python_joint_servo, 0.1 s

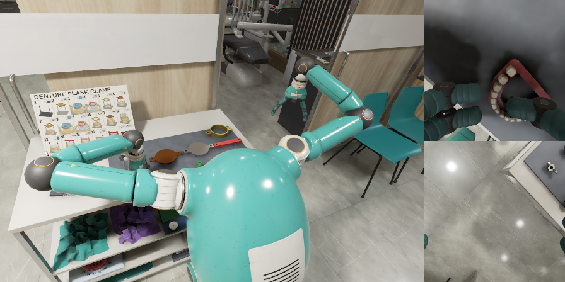R joints 131 118 -70 118 120 -114 -12, 324 -412 262, 0 0 -100, 67 74 0, 126, tips 0 -75 146, 12 74 147, -12 74 147. L joints 85 98 -60 139 -87 79 19, 354 287 26, 0 0 -100, 71 -70 0, 20, tips 0 19 130, 12 -18 131, -12 -18 131. Torso joints 386. Base. Camera -382 333 810, 71 -36 -61, -39 -92 8
right.servo_j([2.290, 2.061, -1.230, 2.057, 2.097, -1.992, -0.217])
right.gripper.move(0.126)
right.move_thumb(0.000, -0.075, 0.146)
right.move_index(0.012, 0.074, 0.147)
right.move_middle(-0.012, 0.074, 0.147)
left.servo_j([1.476, 1.717, -1.053, 2.424, -1.511, 1.378, 0.327])
left.gripper.move(0.020)
left.move_thumb(0.000, 0.019, 0.130)
left.move_index(0.012, -0.018, 0.131)
left.move_middle(-0.012, -0.018, 0.131)
torso.move(0.386)
base.move(0.000, 0.000, 0.000)

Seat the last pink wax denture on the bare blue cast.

left.servo_j([1.455, 1.705, -1.064, 2.425, -1.543, 1.363, 0.337])
